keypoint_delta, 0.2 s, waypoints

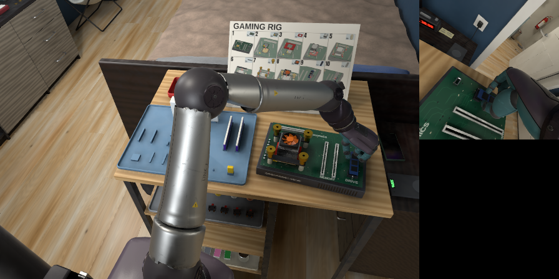R 356 706 554, 1 100 -3, 94 -2 -35, 9, tips 15 30 124, 16 62 125, 7 45 63, -10 43 56, -22 42 50. Base. Camera 774, -6 73 68, 100 8 0

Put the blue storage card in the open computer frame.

R497503504512501492496500498t501510497i501490497m500500500r500499500l501499501 B500500500
